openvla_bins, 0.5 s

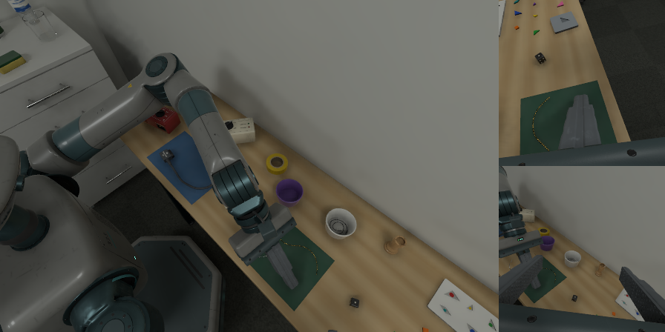R 168 220 293, 22 -48 85, 97 7 -22, 128. L 89 249 558, 44 83 33, -78 54 -31, 0. Camera 625, -5 -55 -83

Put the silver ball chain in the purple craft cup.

128 128 128 128 128 128 255 118 110 119 128 128 128 0
